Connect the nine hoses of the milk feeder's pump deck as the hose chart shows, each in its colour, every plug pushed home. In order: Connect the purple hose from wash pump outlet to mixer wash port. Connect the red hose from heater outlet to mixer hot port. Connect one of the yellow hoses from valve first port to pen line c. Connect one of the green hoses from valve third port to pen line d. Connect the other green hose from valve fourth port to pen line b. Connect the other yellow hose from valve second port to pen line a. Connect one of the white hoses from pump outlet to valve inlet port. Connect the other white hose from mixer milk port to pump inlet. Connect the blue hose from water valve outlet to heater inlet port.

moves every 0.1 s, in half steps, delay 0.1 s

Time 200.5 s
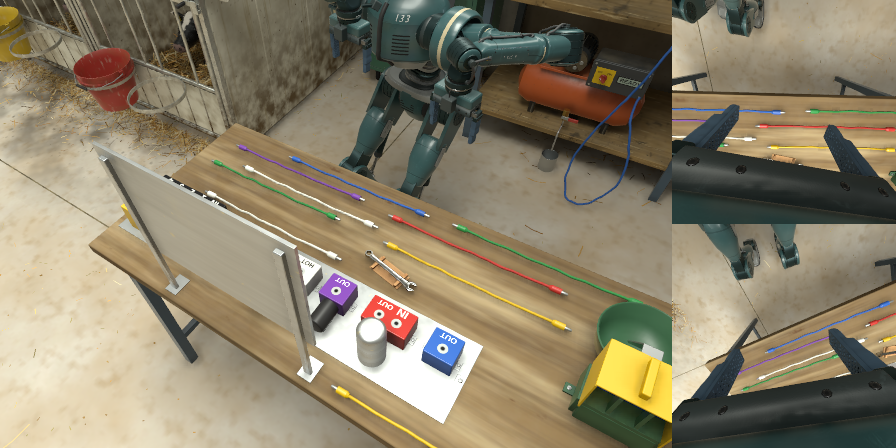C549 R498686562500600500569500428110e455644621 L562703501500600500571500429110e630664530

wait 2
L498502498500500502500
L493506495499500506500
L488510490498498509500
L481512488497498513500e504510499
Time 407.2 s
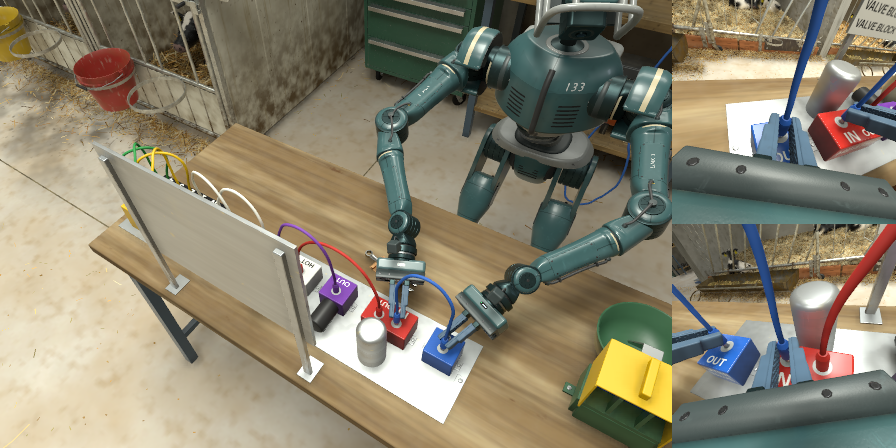C549 R518743389485537408401500516014e524706512 L543743371421539452448500586014e654704424

R496548501506502499500 L501544496503498497500
R494556501 L501552494
R494562501 L503558495
R492568502512502497500 L503564493504498491500
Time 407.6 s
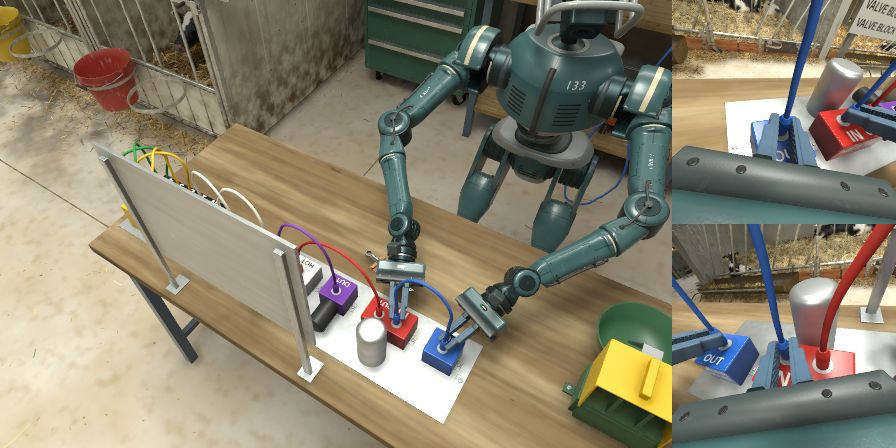C549 R518744389485535407401500516014e526709512 L543745371420537452448500586014e653707425

R492570502 L503568493508498488500
R494572501520502498500 L501568496511498483500
R494562499522502497500e505464478 L503560493510498481500
R494554501e503472485 L503552493507498486500
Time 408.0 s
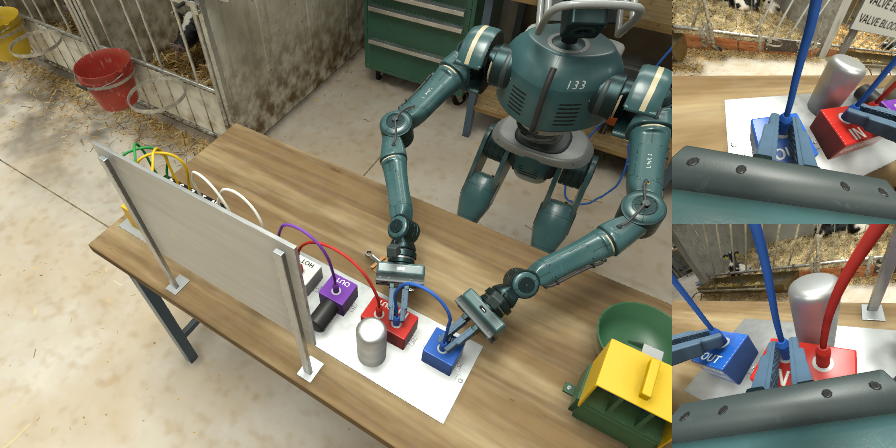C549 R518746389485537408401500516014e527710511 L543746371421539452448499586014e652707426

R495544503510502500500 L503540495504498491500
R497530503506500501500 L502526498501498496500e506500499
R498516502504500501500 L502514498500500498500e505498497
R500504502502500502500 L500500500500500498500
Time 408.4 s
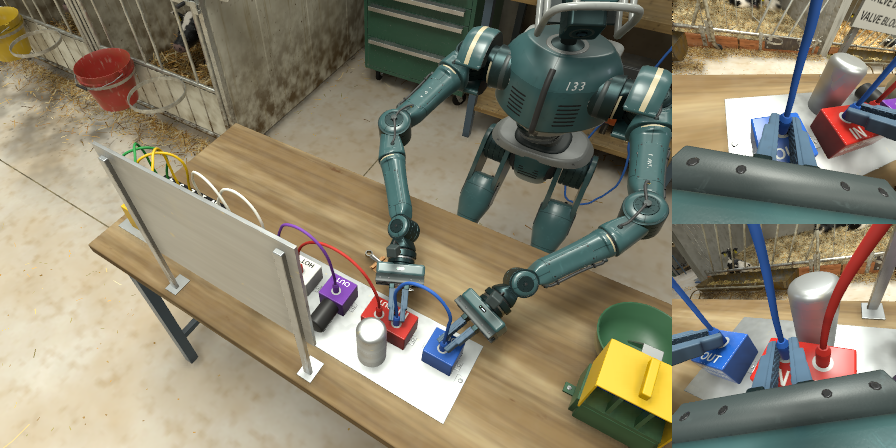C549 R518746389485538409401500516014e525707512 L543746371421539452448500586014e653706425

R501494504 L500490500500500500500
R501492504500500502500 L500488502
hold
hold
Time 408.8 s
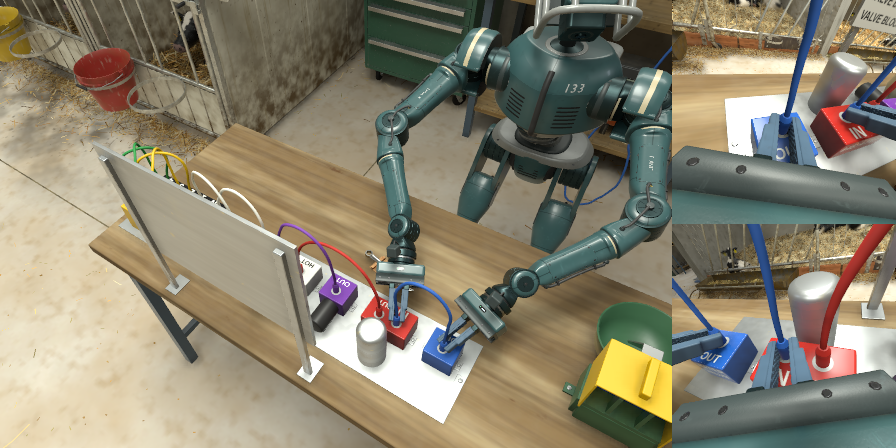C549 R518746389485538409401500516014e525707512 L543746371421540453448500586014e654705424

R501492504500500500513 L500488502498500502513
hold
hold
hold
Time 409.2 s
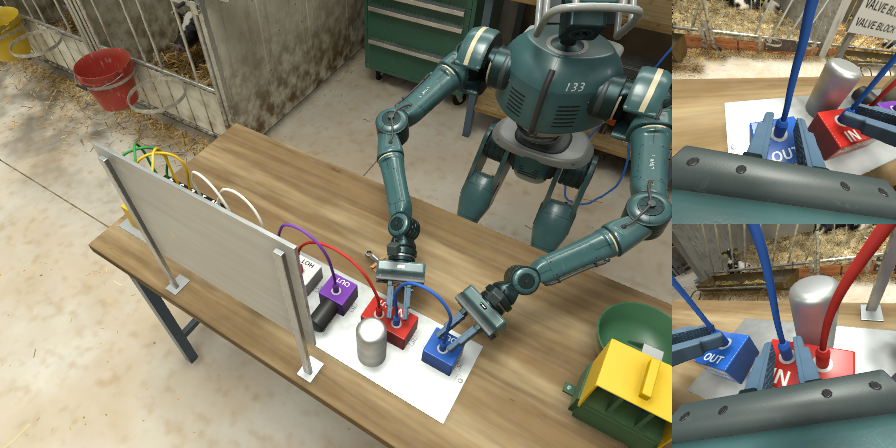C549 R518744390485538409401500516027e524707513 L543744372421538452448500586027e654705424

R500502502 L504506499500500498500
R505494523502500502500 L523496511501500496500
R507488552506500501500 L545488527503500495500
R510480576508500498500e451476568 L566480539505500493500
